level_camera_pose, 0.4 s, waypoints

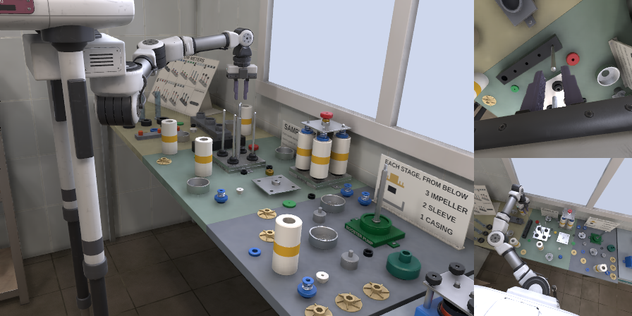R 29 384 1645, 1 100 0, 99 -1 16, 24. Base. Camera 588, 1 36 93, 100 -4 0
R507596661501600500599499516024 B500500500

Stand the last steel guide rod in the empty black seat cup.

R508610661
